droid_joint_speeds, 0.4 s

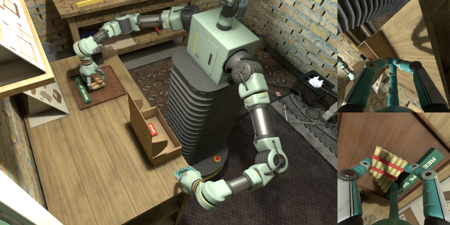R joints 68 43 -70 75 109 -110 60, 571 -338 850, 0 0 -100, 100 8 0, 71, tips 0 -62 149, 29 17 148, -29 18 148. L joints 28 65 -25 86 147 -108 -49, 423 371 893, -2 -71 -71, 1 71 -71, 0, tips 0 6 146, 7 -6 147, -7 -6 147. Torso joints 359. Base. Camera 731 675 1860, -35 -50 -79, -87 49 7

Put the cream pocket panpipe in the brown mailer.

[0.30, 0.09, -0.29, 0.95, 0.38, -0.17, 1.07, 0.61, 0.000, 0.000, 0.000, 0.000, 0.000, 0.000, 0.000, 0.000, 0.000, 0.00, 0.00, 0.00, 0.00, 0.00, 0.00, 0.00, 1.00, 0.000, 0.000, 0.000, 0.000, 0.000, 0.000, 0.000, 0.000, 0.000, 0.000, 0.000, 0.000, 0.000]
